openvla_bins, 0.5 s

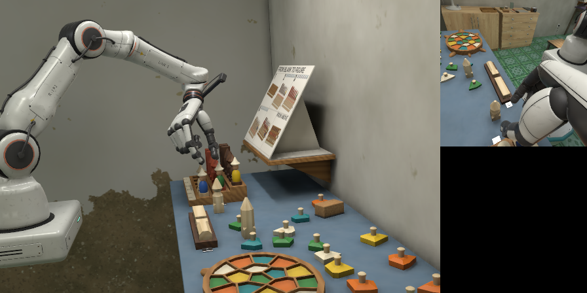R -38 28 1514, 43 90 -12, -60 18 -78, 26, tips 21 34 176, 21 100 178, 9 62 105, -14 57 94, -30 56 84. Base. Camera 433, -8 -98 -17

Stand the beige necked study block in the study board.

143 150 89 116 144 116 49 128 128 128 128 128 128 128 128 128 128 128 128 128 128 128 128 128 128
